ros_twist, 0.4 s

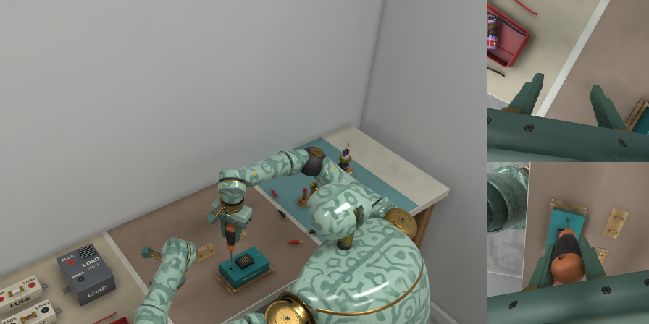R 457 70 212, 1 -1 -100, 95 32 1, 33. L 489 306 132, 34 5 -94, 16 -99 1, 66. Base. Camera -365 853 1373, 56 -56 -61, -70 -72 2

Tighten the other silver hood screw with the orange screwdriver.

right_twist: {linear: {x: 0.000, y: -0.001, z: 0.024}, angular: {x: 0.01, y: 0.01, z: -0.42}}
right_gripper: {position: 0.000}
left_twist: {linear: {x: 0.000, y: 0.000, z: 0.000}, angular: {x: 0.00, y: 0.00, z: 0.00}}
left_gripper: {position: 0.066}
cmd_vel: {linear: {x: 0.000, y: 0.000}, angular: {z: 0.000}}
